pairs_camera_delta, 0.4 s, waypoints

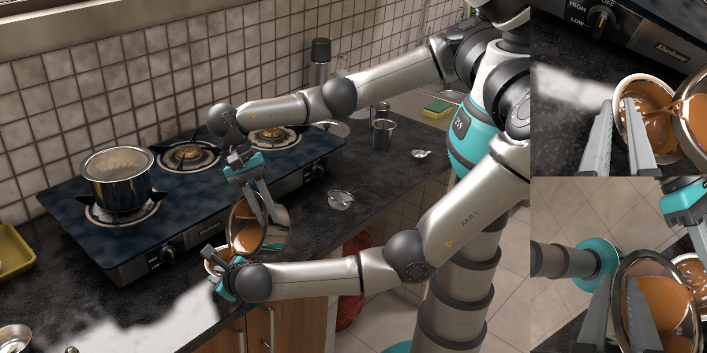R 7 90 1041, 41 89 19, -91 37 21, 16. L -108 215 1074, -40 12 91, 51 -79 33, 13. Camera 804, -2 -84 -54

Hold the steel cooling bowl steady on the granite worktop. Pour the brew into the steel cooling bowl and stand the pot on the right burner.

R: position x=+12 y=-6 z=+4 rotation rx=-4.0 ry=-3.9 rz=+6.1 grip=-16 | L: position x=+0 y=+0 z=+0 rotation rx=+0.1 ry=-0.1 rz=+0.1 grip=-4
